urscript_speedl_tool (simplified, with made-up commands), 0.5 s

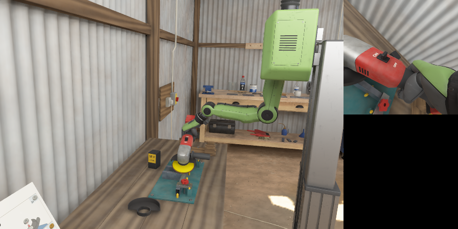R 106 459 1432, 7 98 20, -97 2 25, 1, tips 10 35 122, 20 56 122, 5 47 121, -12 60 121. Base. Camera 1405, 0 21 98, 100 -2 0

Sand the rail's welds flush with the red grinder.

speedl(in_tool([-0.008, -0.038, -0.068, 0.04, 0.02, 0.01]), a=5)
rq_move(255)
set_thumb([0.000, 0.000, 0.000])
set_index([0.000, 0.000, 0.000])
set_middle([0.000, 0.000, 0.000])
set_ring([0.000, 0.000, 0.000])
set_base([0.000, 0.000, 0.000])
